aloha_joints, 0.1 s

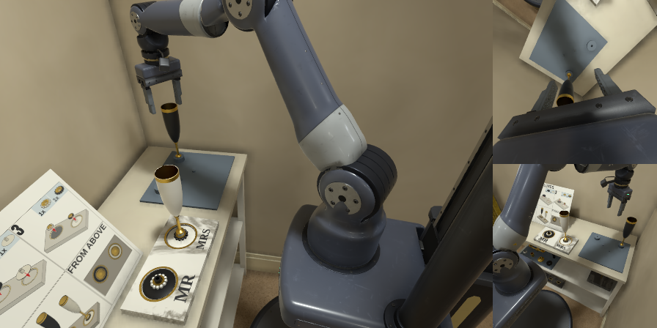R joints 24 44 52 0 84 6, 574 -231 282, 0 0 -100, 50 87 0, 75. Torso joints 517. Base. Camera 142 444 638, 22 -77 -60, -96 -27 -2
[0.424, 0.772, 0.911, 0.004, 1.459, 0.100, 0.68, 0.517, 0.000, 0.000, 0.000]

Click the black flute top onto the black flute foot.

[0.478, 0.909, 0.684, 0.001, 1.543, 0.047, 0.68, 0.517, 0.000, 0.000, 0.000]
